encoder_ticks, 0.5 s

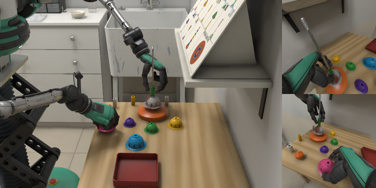R joints 28 59 -59 120 20 -41 79, 421 -112 31, 0 44 -90, 100 0 0, 31, tips 15 14 124, 15 76 125, 7 45 63, -10 42 56, -22 42 51. L joints 100 28 -121 85 74 -22 64, 588 10 115, -9 -36 -93, -96 27 -1, 26, tips 14 -26 124, 24 -67 125, 6 -67 125, -10 -40 66, -21 -39 60. Torso joints 258. Base. Camera 590 -1102 653, -4 89 -45, 100 4 -1
2364,2724,1374,3412,2278,1583,2951,31,15,14,124,15,76,125,7,45,63,-10,42,56,-22,42,51,3189,2370,676,3010,2886,1803,2773,26,14,-26,124,24,-67,125,6,-67,125,-10,-40,66,-21,-39,60,258,0,0,2048

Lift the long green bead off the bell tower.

2357,2715,1373,3399,2267,1590,2952,16,16,26,123,17,63,123,7,45,63,-10,42,56,-21,41,51,3189,2372,676,3011,2884,1804,2775,19,15,-29,124,24,-63,125,7,-63,125,-10,-40,66,-21,-39,59,258,0,0,2048
